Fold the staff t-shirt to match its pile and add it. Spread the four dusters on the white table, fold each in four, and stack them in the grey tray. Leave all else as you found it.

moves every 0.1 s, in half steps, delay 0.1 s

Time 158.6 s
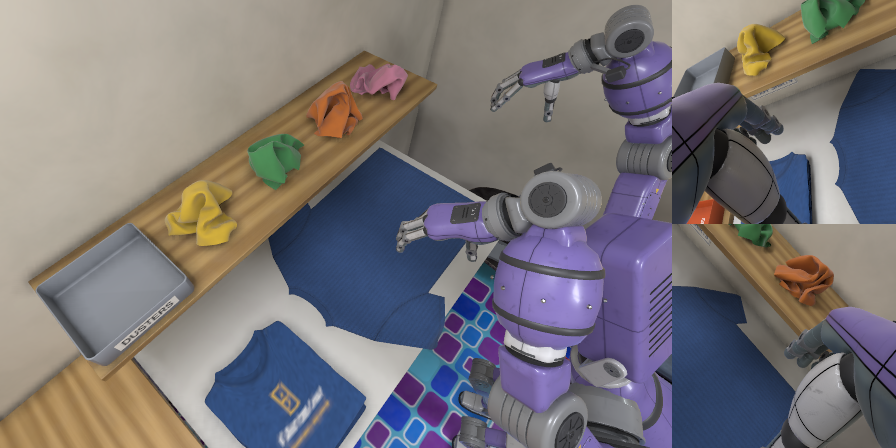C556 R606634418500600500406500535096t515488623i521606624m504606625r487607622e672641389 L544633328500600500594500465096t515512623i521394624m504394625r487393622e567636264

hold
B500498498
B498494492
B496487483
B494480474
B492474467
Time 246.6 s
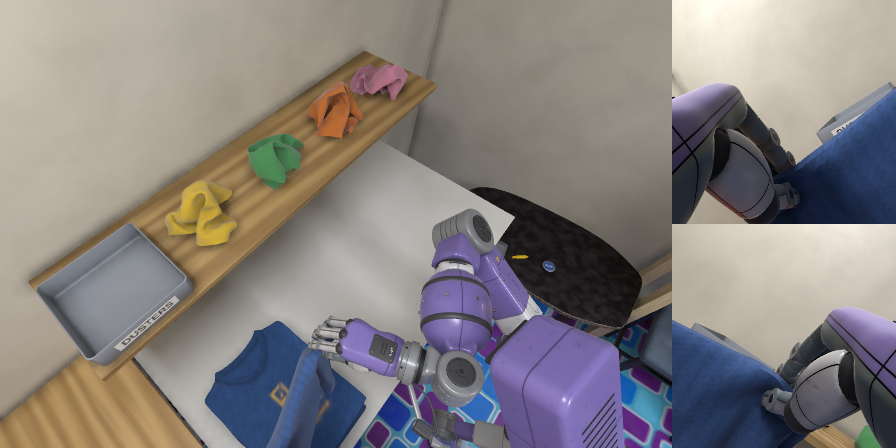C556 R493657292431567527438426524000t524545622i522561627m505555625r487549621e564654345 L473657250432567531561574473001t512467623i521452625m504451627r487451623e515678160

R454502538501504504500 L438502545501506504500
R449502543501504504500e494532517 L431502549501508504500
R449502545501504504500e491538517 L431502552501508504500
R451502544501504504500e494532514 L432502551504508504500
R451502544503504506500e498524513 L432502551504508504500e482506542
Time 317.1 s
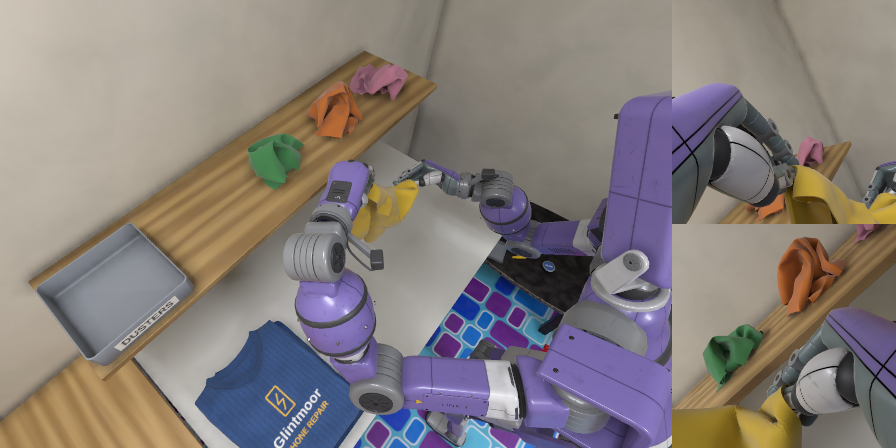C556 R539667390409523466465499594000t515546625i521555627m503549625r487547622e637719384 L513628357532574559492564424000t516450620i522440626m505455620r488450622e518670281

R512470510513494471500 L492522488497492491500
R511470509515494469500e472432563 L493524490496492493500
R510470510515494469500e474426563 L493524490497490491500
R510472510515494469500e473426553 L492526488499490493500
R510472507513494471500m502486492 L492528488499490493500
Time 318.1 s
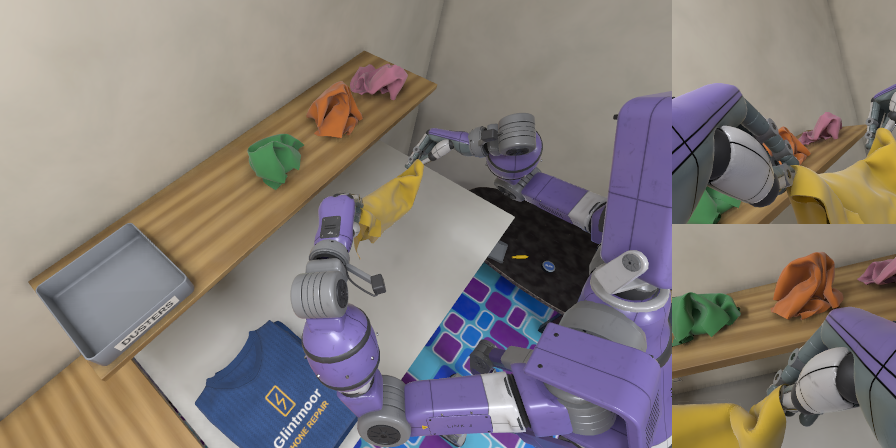C556 R546654394439573471455498589000t515546625i522555627m504549626r487547622e623684410 L509641351532572562513561422000t516450620i522440626m505455620r488450622e521682270

R504474504513494471500e495416524 L496532493499490493500
R506474503515494472500e495416518 L496532493497490491500
R506476503515494472500e495418513 L497534491497492491500e512518472
R503480500512496475500e494430506 L499530493497492494500
R503482500509496480500e497444503 L497522494499494496500
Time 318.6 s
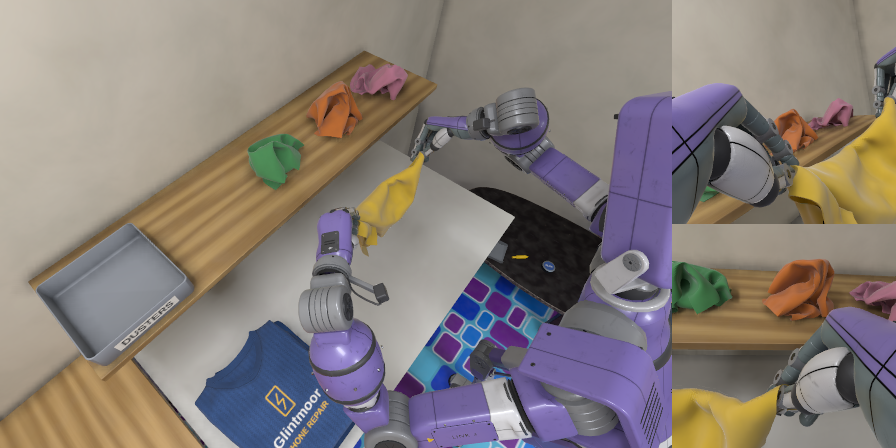C556 R548649396461590478450499587000t515547625i522556627m504549626r487547622e622662415 L508650349532571563524558422000t516450620i522440626m505455620r488450622e524687264

R500488500505498487500e499466501 L499514499500496497500
Re497488500
R500498500i497469484
hold
hold
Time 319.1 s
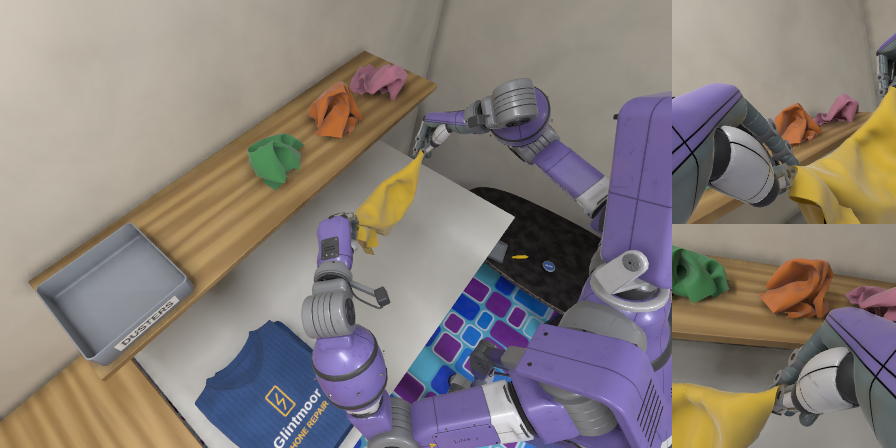C556 R548647396468593481449500586000t515547625i522555627m504550626r487547622e621654415 L508652349531571563527557423000t516450620i522440626m505455620r488450622e525690261

hold
L500500500
hold
hold
hold
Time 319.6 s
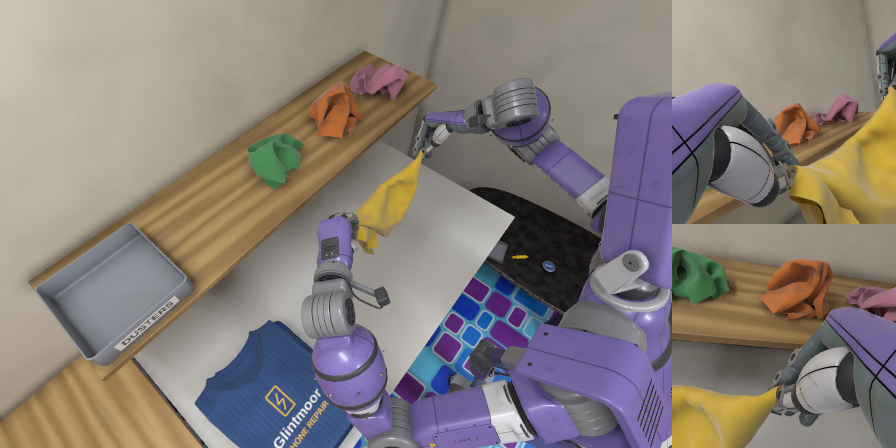C556 R548647396468593481449500586000t515547624i522555627m504550626r487547622e621654415 L508652349531571563527557423000t516450620i522440626m505455620r488450622e525689261

hold
hold
hold
hold
hold
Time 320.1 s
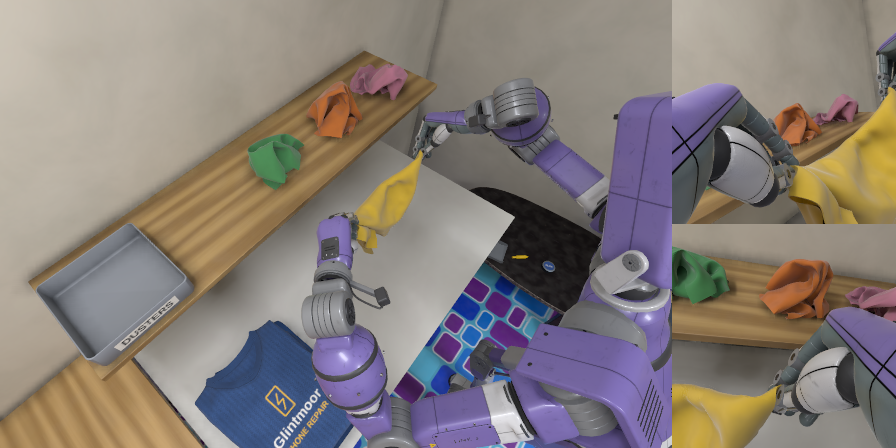C556 R548647396468593481449500586000t515547624i522556627m504550626r487547622e621654415 L508652349531571563527557423000t516450620i522440626m505455620r488450622e525689261

hold
hold
hold
hold
hold
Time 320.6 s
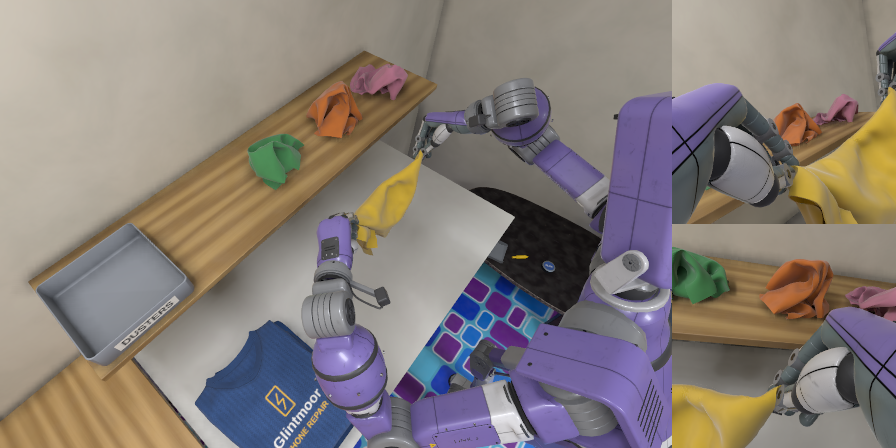C556 R548647396468593481449500586000t515547624i522556627m504550626r487547622e621654415 L508652349531571563527557423000t516450620i522440626m505455620r488450622e525689261

hold
hold
hold
Rt507543473
hold
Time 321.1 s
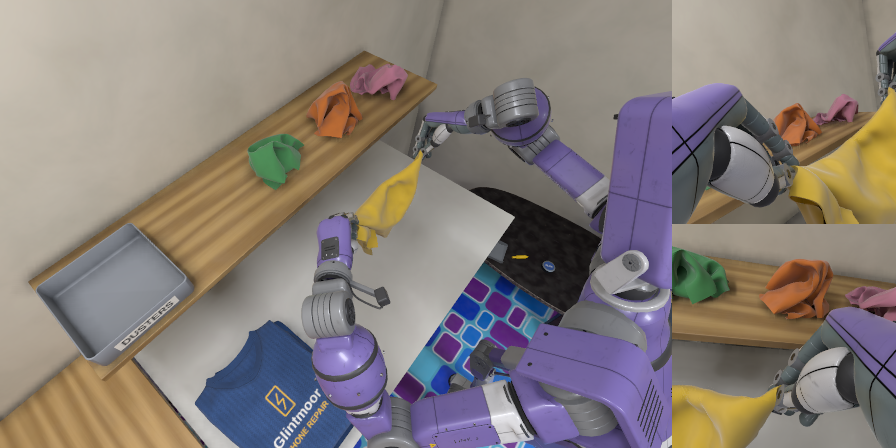C556 R548647396468593481449500586000t515547624i522556627m504550626r487547622e621654415 L508652349531571563527557423000t516450620i522440626m505455620r488450622e525689261

hold
hold
hold
hold
hold
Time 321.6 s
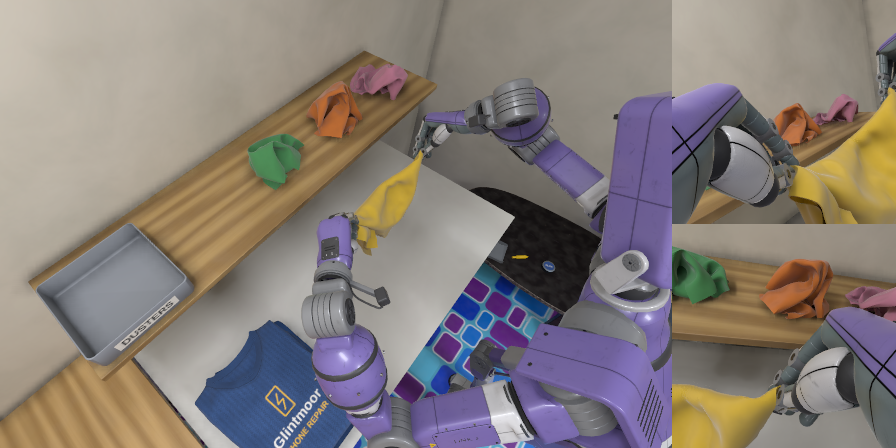C556 R548647396468593481449500586000t515547624i522556627m504551627r487547622e621654415 L508652349531571563527557423000t516450620i522440626m505455620r488450622e525689261

L499502499m500502499
L499504499t502483490i498519492m500495502r499493501
L499506499t499511502i499498498m500479505r499484501
L499506499t499535504i499481499m499470505r499473501
L497506497t499540505i500478499m499467505r500474499
